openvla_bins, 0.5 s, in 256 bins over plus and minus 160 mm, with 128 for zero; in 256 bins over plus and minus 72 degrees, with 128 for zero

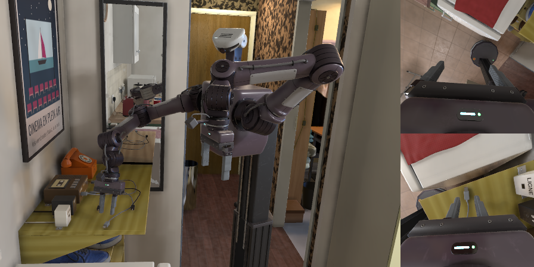R -370 306 1370, -12 99 2, -99 -12 12, 34. L 42 101 1006, -5 96 26, -45 -25 86, 110. Base. Camera 732, 5 -96 -26

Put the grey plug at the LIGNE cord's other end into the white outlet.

126 157 134 131 129 124 78 128 128 128 128 128 128 255 128 128 128
